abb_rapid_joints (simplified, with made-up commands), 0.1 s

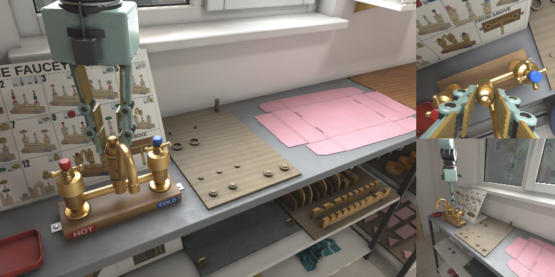R joints -42 46 102 0 32 71, 615 528 963, 0 0 -100, -48 -87 0, 32. Torso joints 231. Camera 109 617 1303, 71 -42 -56, -48 -87 5
MoveAbsJ [-42.1,46.2,101.7,-0.1,32.2,71.2], v10, fine, tool0;
g_MoveTo 32.1;
Set_torso [230.9];

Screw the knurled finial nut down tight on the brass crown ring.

MoveAbsJ [-42.1,45.5,101.6,-0.1,32.9,71.3], v30, fine, tool0;
g_MoveTo 41.8;
